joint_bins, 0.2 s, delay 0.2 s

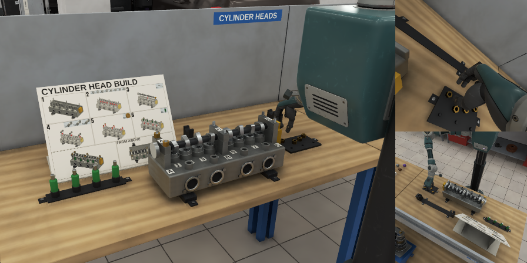R joints 81 61 -119 96 -147 32 -105, 556 -297 71, 1 1 -100, 100 -1 1, 29, tips 16 24 125, 24 69 125, 6 68 125, -10 41 66, -22 39 60. Torso joints 848. Base. Camera -423 636 640, 79 -45 -42, -48 -87 3

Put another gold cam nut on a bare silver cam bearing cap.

118 124 137 130 119 149 154 77 128 128 128 128 128 128 128 128 128 128 128 128 128 128 128 128 128 128 128
